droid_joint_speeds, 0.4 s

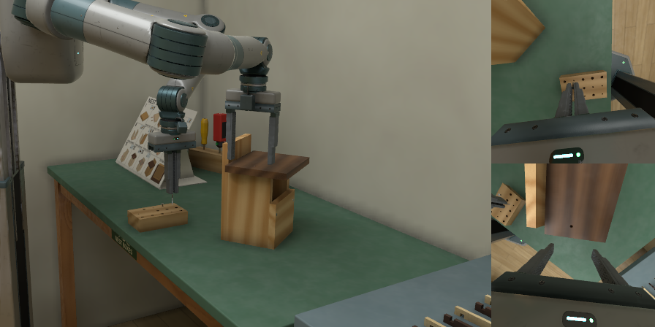R joints 74 49 -84 109 78 -89 2, 566 -272 256, -1 -2 -100, 85 -52 1, 96. L joints 83 1 -125 112 67 -62 55, 379 -51 110, 0 0 -100, -91 -42 0, 6. Torso joints 881. Base. Camera 325 -1676 599, 16 96 -25, 99 -15 3

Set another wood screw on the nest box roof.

[0.01, 0.00, 0.00, 0.00, 0.01, -0.01, 0.00, 0.25, 0.45, 0.12, 0.36, 0.17, 0.54, -0.15, 0.03, 1.00, -0.004, 0.000, 0.000, 0.000]
